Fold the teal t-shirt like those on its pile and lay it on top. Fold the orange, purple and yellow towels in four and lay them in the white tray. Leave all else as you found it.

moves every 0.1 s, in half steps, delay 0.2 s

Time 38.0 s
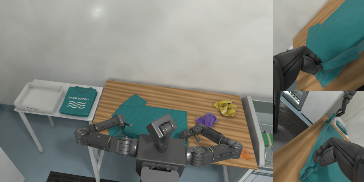C545 R606888495500600500401500514000t513530604i519541605m507541605r489538602l476540592e663817437 L487872512497598481487481403000t513468604i518457606m503459605r490461602l476460592e418815456

R503504529502500501500 L507508555494494500500e543532559
R504504528 L507508555494494500500e542522561
R504506528 L506512552496494500500e542512561
R502508527 L504516552496494500500e543510559
R502510527 L505522550496494500500e542512554
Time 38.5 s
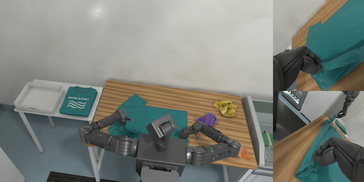C545 R607889501500600500401500514000t513530604i519541605m507541605r489538602l476540592e661818441 L488873523498597476491476403000t513468604i518457606m503459605r490461602l476460592e424820463

R500512526501500498500 L505524550496494500500e544510555
R501512524 L503524551495494502500e546508556
R499512523 L503526549495494502500e548510552
R502514522 L504530547494494500500
R502516522 L504536543494494500500
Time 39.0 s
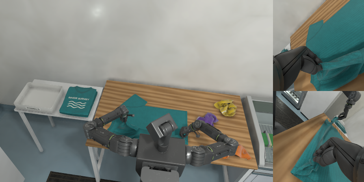C545 R608891507500600500401500514000t513530604i519541605m507541605r489538602l476540592e659820445 L490877534499596473495473404000t513468604i518457606m503459605r490461602l476460592e430820472

R500518522 L504538543496494500500
R500520522 L504540543496494500500
R500520522 L502540542496494500500
R500520520 L503542540496494500500
R499520517 L501544533496496500500
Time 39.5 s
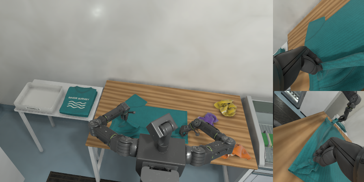C545 R609894512500600500401500514000t513530604i519541605m507541605r489538602l476540592e656822449 L491883543500595468499468405000t513468604i518457606m503459605r490461602l476460592e437824479

R498520514 L501546529496496500500
R499520513 L501546524
R499522513 L502548522498498499500
R499522513 L502548522498498499500
R499520513 L500544520496498498500
